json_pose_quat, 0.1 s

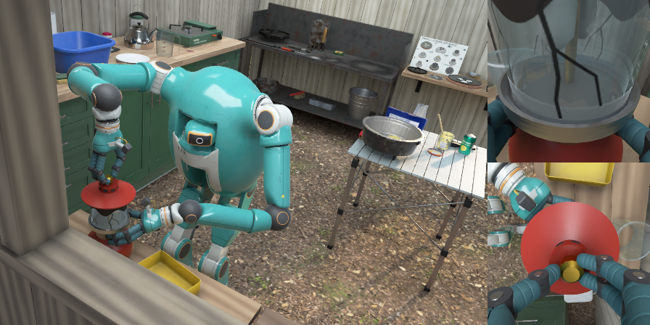R 523 -23 271, -1 -1 -100, 100 -1 -1, 17, tips 0 -17 144, 12 17 145, -12 18 145. L 518 -17 87, 62 -74 -26, -77 -64 0, 74, tips 0 44 145, 12 -45 147, -12 -49 147. Base. Camera 1249 728 912, -79 -38 -48, -49 86 13
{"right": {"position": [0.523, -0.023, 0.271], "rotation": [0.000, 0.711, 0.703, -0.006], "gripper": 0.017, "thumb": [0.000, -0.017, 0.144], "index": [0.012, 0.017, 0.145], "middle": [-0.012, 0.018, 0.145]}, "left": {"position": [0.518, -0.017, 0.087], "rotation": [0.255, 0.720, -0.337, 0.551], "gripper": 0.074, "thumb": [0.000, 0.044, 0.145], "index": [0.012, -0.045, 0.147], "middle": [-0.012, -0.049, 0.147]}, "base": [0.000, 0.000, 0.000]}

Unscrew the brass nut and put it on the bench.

{"right": {"position": [0.523, -0.023, 0.272], "rotation": [-0.003, 0.531, 0.847, -0.006], "gripper": 0.002, "thumb": [0.000, 0.008, 0.132], "index": [0.012, -0.002, 0.138], "middle": [-0.012, -0.003, 0.137]}, "left": {"position": [0.517, -0.017, 0.086], "rotation": [0.257, 0.721, -0.336, 0.550], "gripper": 0.060, "thumb": [0.000, 0.022, 0.142], "index": [0.012, -0.025, 0.145], "middle": [-0.012, -0.032, 0.146]}}
